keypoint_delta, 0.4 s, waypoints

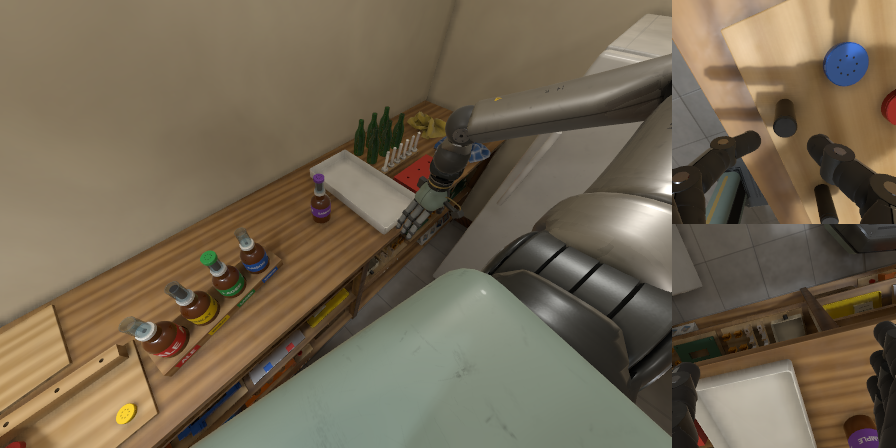R 268 558 449, 1 100 0, -85 1 -52, 126, tips 0 -75 145, 23 74 147, 0 74 147, -23 74 147. L -724 704 -216, 0 100 0, -29 0 96, 35, tips 0 27 145, 23 -101 131, 0 -25 146, -23 -95 135. Base. Camera 1656, 0 79 61, 100 0 0

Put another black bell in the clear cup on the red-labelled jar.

R501500501498502498498498498 L499509500502501495499500506t500496500i500499499m500503500r500493494 B500500500
